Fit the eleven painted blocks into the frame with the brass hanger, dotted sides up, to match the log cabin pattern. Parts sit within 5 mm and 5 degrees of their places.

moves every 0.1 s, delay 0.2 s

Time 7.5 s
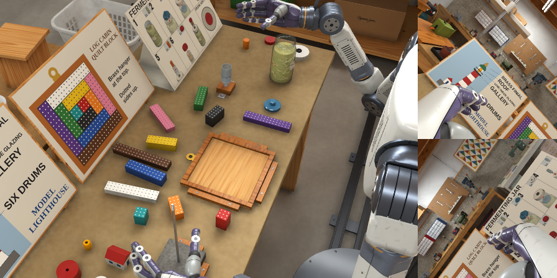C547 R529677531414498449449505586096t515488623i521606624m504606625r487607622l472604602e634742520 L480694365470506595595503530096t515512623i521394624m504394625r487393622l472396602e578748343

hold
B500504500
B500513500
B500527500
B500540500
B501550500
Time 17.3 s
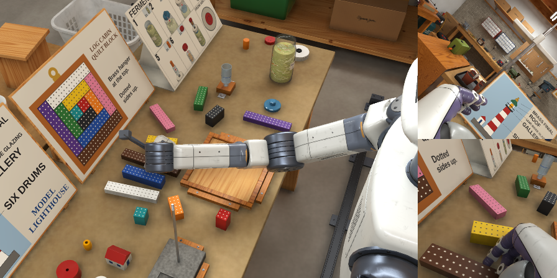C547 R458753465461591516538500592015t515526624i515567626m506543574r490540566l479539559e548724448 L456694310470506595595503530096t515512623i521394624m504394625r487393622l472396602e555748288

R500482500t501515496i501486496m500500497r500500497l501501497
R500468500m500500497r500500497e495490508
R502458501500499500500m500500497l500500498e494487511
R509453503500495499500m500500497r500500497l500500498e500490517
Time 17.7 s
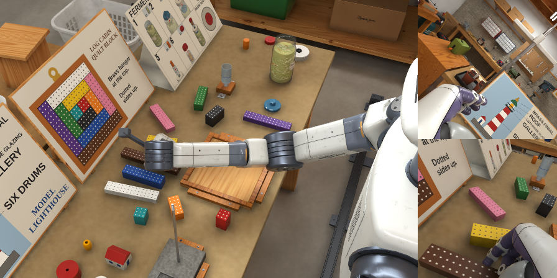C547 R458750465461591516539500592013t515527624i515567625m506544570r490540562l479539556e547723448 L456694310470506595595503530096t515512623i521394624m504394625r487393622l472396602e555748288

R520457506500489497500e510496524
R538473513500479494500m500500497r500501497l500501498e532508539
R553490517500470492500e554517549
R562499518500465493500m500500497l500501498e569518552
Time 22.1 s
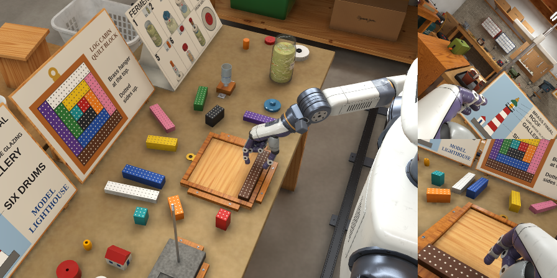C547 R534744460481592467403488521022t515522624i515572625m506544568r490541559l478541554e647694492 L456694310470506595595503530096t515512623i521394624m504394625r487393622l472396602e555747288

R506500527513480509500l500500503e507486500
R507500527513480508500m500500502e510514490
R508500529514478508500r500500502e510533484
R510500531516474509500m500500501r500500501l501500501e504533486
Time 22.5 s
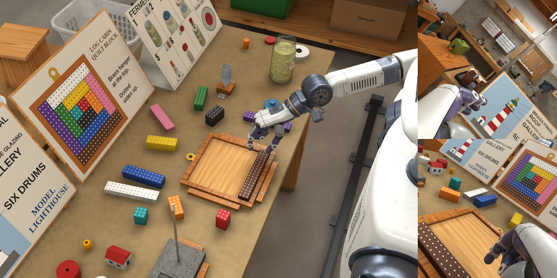C547 R536743470477594475403475493022t515521624i515573625m506543573r490540564l478540558e649685494 L456694310470506595595503530096t515512623i521394624m504394625r487393622l472396602e555747288

R510500533517471509500
R510500535518470508500
R510500536520470507500
R511500536520471506500
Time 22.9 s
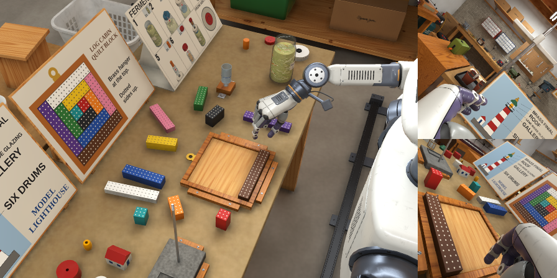C547 R539743483472595487416469456023t515521624i515573625m506543574r490540566l479539559e651697489 L456694310470506595595503530096t515512623i521394624m504394625r487393622l472396602e555748288

R510502535520472504500
R510504534519474503500e485486514
R508507527516479502500e488485512
R505510518511486501500
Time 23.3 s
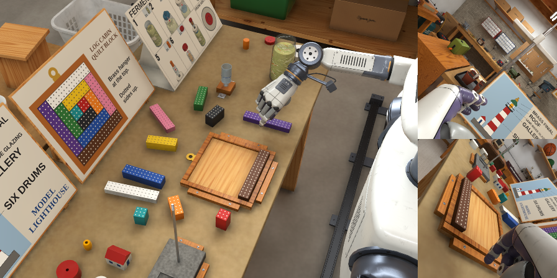C547 R543743498466594500444480420022t515521624i515573625m506543574r490540566l479539559e646698492 L456694310470506595595503530096t515512623i521394624m504394625r487393622l472396602e555748288

R503509509506492500500
hold
hold
hold
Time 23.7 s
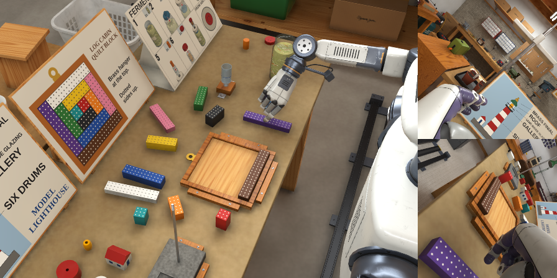C547 R545746507463592508464493407022t515521624i515573625m506543574r490540566l479539559e642694495 L456694310470506595595503530096t515512623i521394624m504394625r487393622l472396602e555747288

R499504500
R499508500501501500500
R499512500
R500513500
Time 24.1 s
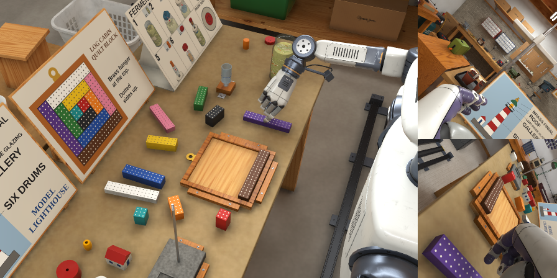C547 R545748507463593508465494407022t515521624i515573625m506543574r490540566l479539559e642694495 L456694310470506595595503530096t515512623i521394624m504394625r487393622l472396602e555747288

R500512500
R500510500
hold
R500502500
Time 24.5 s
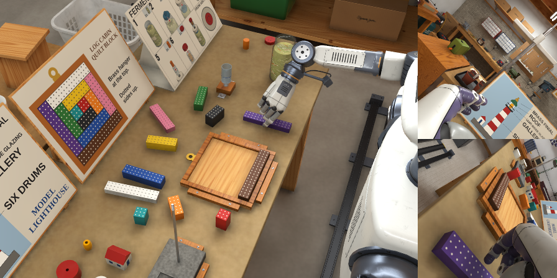C547 R545753507463592509464494407022t515521624i515573625m506543574r490540566l479539559e642696495 L456694310470506595595503530096t515512623i521394624m504394625r487393622l472396602e555747288

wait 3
Rt500504500i500495500
hold
Ri500495500
Rt500503501i500495500
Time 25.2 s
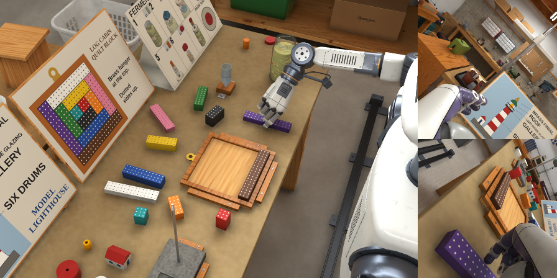C547 R545754507463592509464494407022t515522624i515572625m506543574r490540566l479539559e641697494 L456694310470506595595503530096t515512623i521394624m504394625r487393622l472396602e555747288

Ri500495500
Rt500504500i500497500
Ri501495499
Rt501509497i502490497m500500497r500500497l500500498
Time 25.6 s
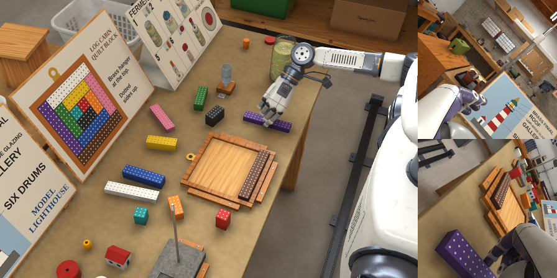C547 R545753507463592509464494407016t515525625i515567626m506543574r490540566l479539559e641697494 L456694310470506595595503530096t515512623i521394624m504394625r487393622l472396602e555747288

Rt501514496i502485495
Ri502486496m500500497r500500497l501500497
R500495500t501515496i502486496m500500497r500500497l501500497
R499488499m500500497r500500497
R495478493m500500497r500500497l500500498
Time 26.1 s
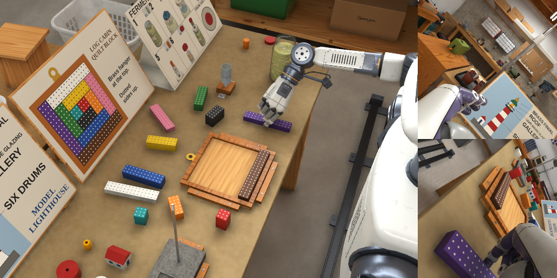C547 R545754507463592509464494407014t515526624i515565625m507543571r490540563l479539557e641697494 L456694310470506595595503530096t515512623i521394624m504394625r487393622l472396602e555747288

R488469483m500500497r500500497l500500498e500484506
R479470469e494481509
R470480456m500500497r500501497l500501498
R465491449499500500500
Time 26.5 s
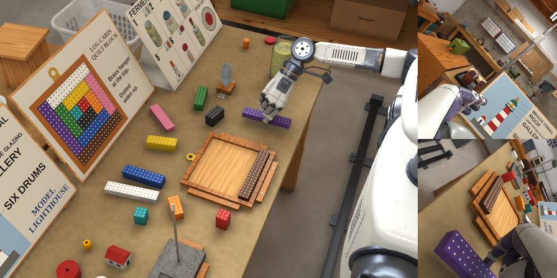C547 R543746504463592509464495407014t515526624i516565625m507543567r490540560l479540554e642693496 L456694310470506595595503530096t515512623i521394624m504394625r487393622l472396602e555748288

R463498446
R461500444t502515496m500501498r499501499l500501499
R460500443
R461499444500501501500
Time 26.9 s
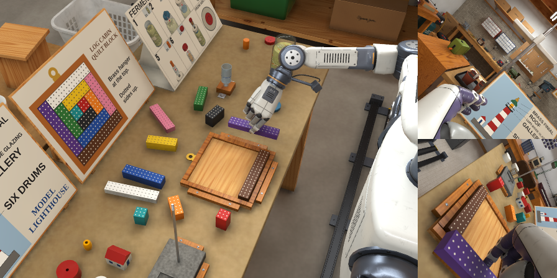C547 R529741482464593509464495407014t515526624i516565625m507543565r490541557l479541552e631697499 L456694310470506595595503530096t515512623i521394624m504394625r487393622l472396602e555747288

R462499444m500501499r500502499l500501499
R464500447
R467503452
R474506462
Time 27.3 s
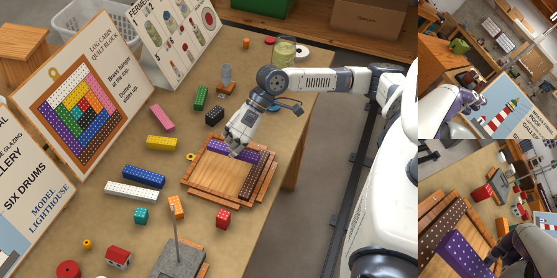C547 R515741462463593509463494407014t515526624i516565625m507545563r490541557l478542552e617709496 L456694310470506595595503530096t515512623i521394624m504394625r487393622l472396602e555747288

R483510475
R492509488
hold
R500501499
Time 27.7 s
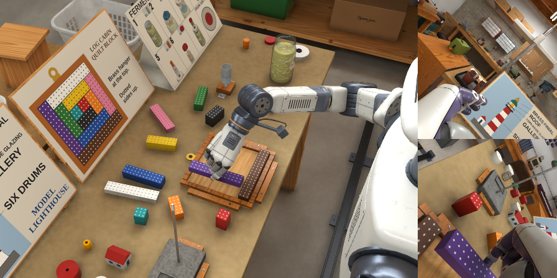C547 R504743446464593509463495407014t516526624i516565625m507545563r490543556l478542551e602718491 L456694310470506595595503530096t515512623i521394624m504394625r487393622l472396602e555747288

hold
hold
R499502500
R499504501500501501500
R499505501
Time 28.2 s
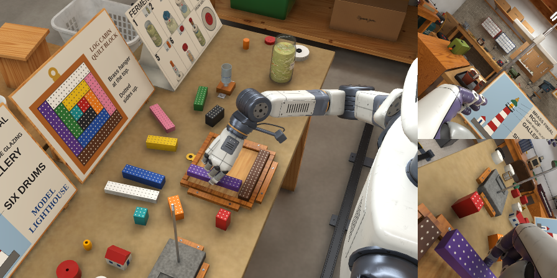C547 R503744444463592509463494407014t516526624i516565625m507545563r490543556l478542551e602719490 L456694310470506595595503530096t515512623i521394624m504394625r487393622l472396602e555747288

R500504500
R500505500
R500507500
R501507499
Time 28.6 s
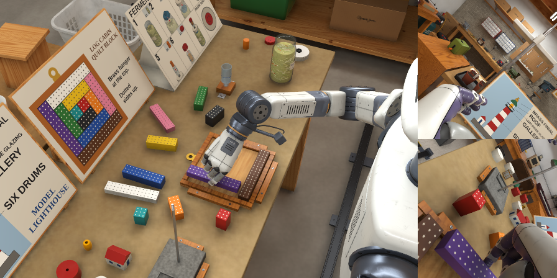C547 R503746445462592509462494408014t516526624i516565625m507545563r490543556l478542551e602720489 L456694310470506595595503530096t515512623i521394624m504394625r487393622l472396602e555747288

R502505499
R501505499
R500506499
R500506499
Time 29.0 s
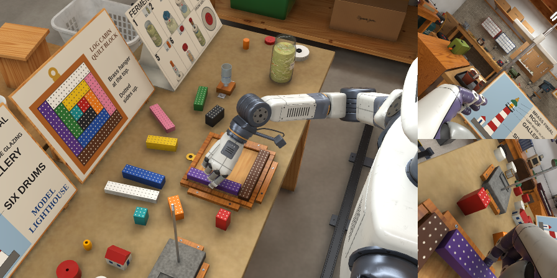C547 R503748445462592509462494408014t516526624i516565625m507545563r490543556l478542551e603721489 L456694310470506595595503530096t515512623i521394624m504394625r487393622l472396602e555747288

R500504498
hold
R499500499
hold
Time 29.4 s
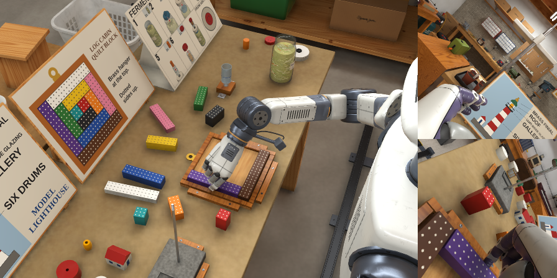C547 R503751444462592509462494408014t516526624i516565625m507545563r490543556l478542551e604721488 L456694310470506595595503530096t515512623i521394624m504394625r487393622l472396602e555747288

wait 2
R500501500500500499500t501507498i501493498
Rt499500500i500499500
Rt500498500i500502500
R500499500t500496500i500505500
R500493500t500497500i500505500
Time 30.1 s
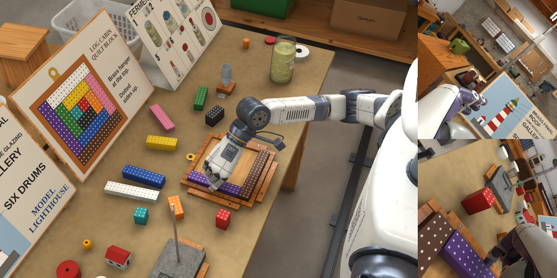C547 R503751444463592509462494408016t515524624i515565625m507545563r490543556l478542551e603721488 L456694310470506595595503530096t515512623i521394624m504394625r487393622l472396602e555747288

R496486500i500504500
R482482499500498500500i500503500m500499505r500498503l500500502
R466482498500497501500m500499506r500498507l501498505
R449488498500496501500i500502500m500500506r500500505l501496505
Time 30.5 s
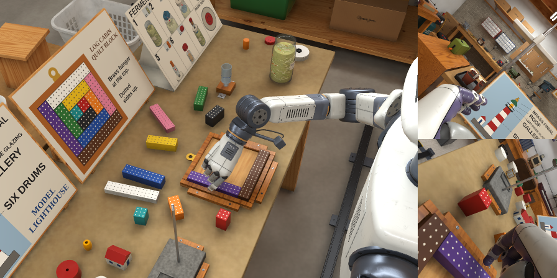C547 R502747444463592509462494408022t515521624i515570625m507545563r490543556l478542551e599721489 L456694310470506595595503530096t515512623i521394624m504394625r487393622l472396602e555747288

R440495497501495501500m500500506r500500503l501498505
R436499497501495502500m499500505r500500502l500500503
R436500497501495502500m499499505l500500503
R436500497500495502500r500500502
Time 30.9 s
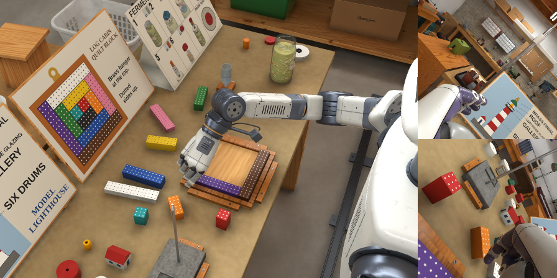C547 R485743443462592507467494406023t515521624i515573625m507544569r490542562l479539556e583721484 L456694310470506595595503530096t515512623i521394624m504394625r487393622l472396602e555747288

R436500497501495502500r500500502
R441502497501496503500r500500502
R448504498501496503500
R466508499r500499501
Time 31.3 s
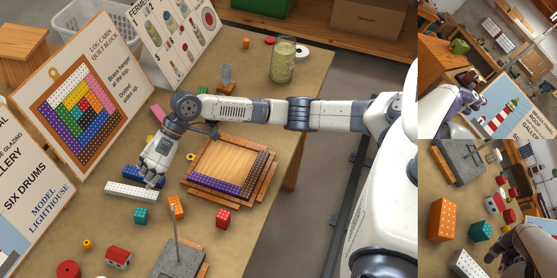C547 R459743441460591505474494404023t515521624i515573625m506543574r490541564l478539559e560716474 L456694310470506595595503530096t515512623i521394624m504394625r487393622l472396602e555747288

R482511500r500499501
R494509501
hold
hold
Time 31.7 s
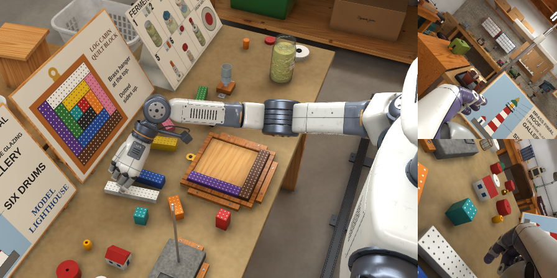C547 R443747440458591504478494403023t515521624i515573625m506543574r490540566l478539559e546710464 L456694310470506595595503530096t515512623i521394624m504394625r487393622l472396602e555747288

R500501500500500500500
hold
R500500500
R500502500
